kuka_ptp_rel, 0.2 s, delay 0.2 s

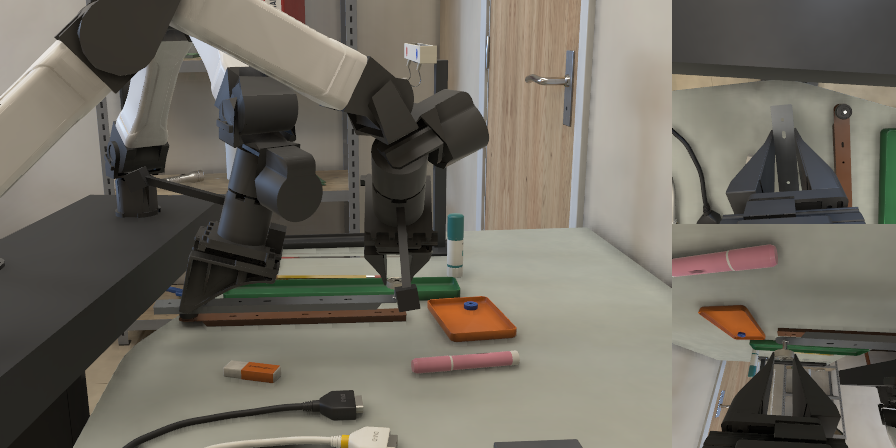R joints 29 48 70 38 50 -56, 481 28 90, -5 71 -70, -100 -6 1, 24. L joints 48 38 93 58 77 56, 236 -7 68, -27 -4 -96, -15 99 1, 26. Camera 528 -862 382, -13 96 -25, 99 13 -2

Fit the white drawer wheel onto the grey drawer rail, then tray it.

R: PTP_REL {A1 0.00, A2 0.38, A3 -0.38, A4 0.21, A5 0.00, A6 0.00}
R: GRIP(18.9)
L: PTP_REL {A1 0.00, A2 0.00, A3 0.00, A4 0.06, A5 -0.09, A6 -0.03}
L: GRIP(20.8)
